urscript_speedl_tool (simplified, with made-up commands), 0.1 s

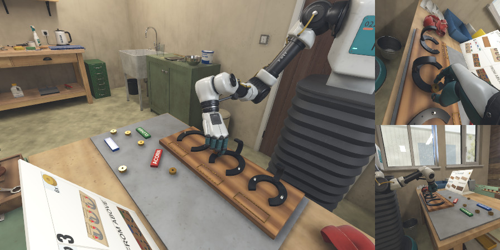R 123 392 511, 0 100 0, 28 0 -96, 15, tips 11 26 125, 21 66 126, 7 45 70, -10 41 61, -21 41 55. Base. Camera 447, 2 50 87, 100 -5 0

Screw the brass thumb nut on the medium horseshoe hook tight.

speedl(in_tool([0.000, 0.000, 0.000, 0.00, 0.00, 0.00]), a=5)
rq_move(243)
set_thumb([-0.010, 0.023, -0.004])
set_index([0.007, -0.024, -0.004])
set_middle([0.000, 0.000, 0.000])
set_ring([0.000, 0.000, 0.000])
set_little([0.000, 0.000, 0.000])
set_base([0.000, 0.000, 0.00])
